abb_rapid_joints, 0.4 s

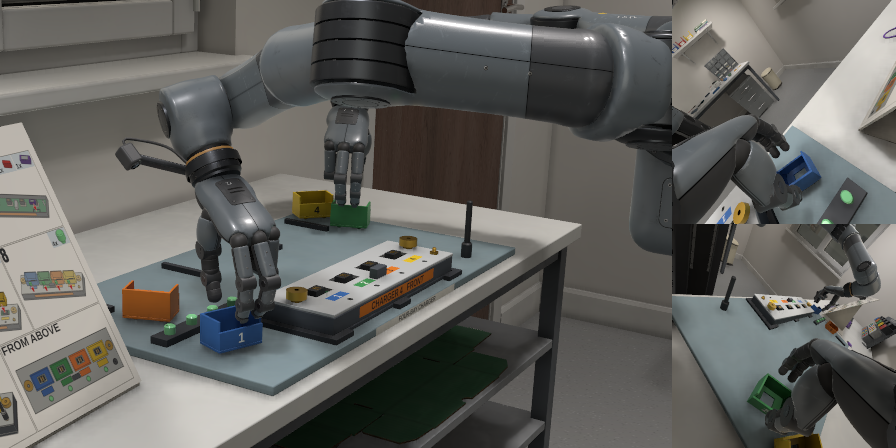R joints 80 45 -77 41 132 -90 -99, 652 -247 69, 0 1 -100, -33 95 1, 52, tips 17 12 123, 27 81 125, 6 81 125, -13 40 66. L joints 84 63 -90 91 112 -108 -158, 518 299 69, 0 -1 -100, 93 -36 0, 52, tips 16 -13 123, 27 -81 125, 6 -81 124, -13 -40 66. Torso joints 516. Base. Camera -139 1297 476, 45 -85 -26, -88 -48 4
T_ROB_R: MoveAbsJ [79.7,44.7,-76.9,41.1,131.6,-90.3,-98.8], vmax, fine, tool0;
T_ROB_R: g_MoveTo 52.0;
T_ROB_R: Set_thumb [16.8,12.4,123.4];
T_ROB_R: Set_index [26.7,81.1,124.9];
T_ROB_R: Set_middle [5.6,80.8,124.8];
T_ROB_R: Set_ring [-13.1,40.2,66.4];
T_ROB_L: MoveAbsJ [84.3,63.1,-90.5,91.2,112.3,-107.7,-157.9], vmax, fine, tool0;
T_ROB_L: g_MoveTo 51.7;
T_ROB_L: Set_thumb [16.2,-12.9,123.3];
T_ROB_L: Set_index [26.6,-80.9,124.8];
T_ROB_L: Set_middle [5.6,-81.2,124.1];
T_ROB_L: Set_ring [-13.1,-40.4,66.3];
Set_torso [515.9];
Set_base [0.0,0.0,0.0];

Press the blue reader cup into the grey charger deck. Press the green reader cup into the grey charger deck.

T_ROB_R: MoveAbsJ [77.5,42.4,-76.1,38.4,130.2,-89.4,-100.8], vmax, fine, tool0;
T_ROB_R: g_MoveTo 45.4;
T_ROB_R: Set_thumb [16.8,16.4,123.4];
T_ROB_R: Set_index [26.7,77.1,124.9];
T_ROB_R: Set_middle [5.6,76.8,124.8];
T_ROB_R: Set_ring [-13.2,40.2,66.5];
T_ROB_L: MoveAbsJ [81.9,61.5,-91.0,90.0,110.5,-105.8,-158.3], vmax, fine, tool0;
T_ROB_L: g_MoveTo 44.3;
T_ROB_L: Set_thumb [17.2,-18.4,123.3];
T_ROB_L: Set_index [26.7,-76.9,124.8];
T_ROB_L: Set_middle [5.6,-78.2,124.1];
T_ROB_L: Set_ring [-13.3,-40.6,65.7];
